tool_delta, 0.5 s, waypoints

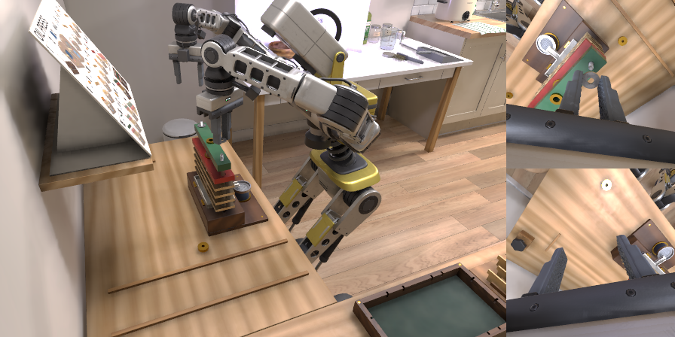R -203 442 1170, 0 100 0, 98 0 -21, 67. L -70 439 788, 0 100 0, -62 0 -79, 22. Base. Camera 1539, 1 56 83, 100 -2 0

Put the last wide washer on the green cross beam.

L500500532500500500491 B500500500
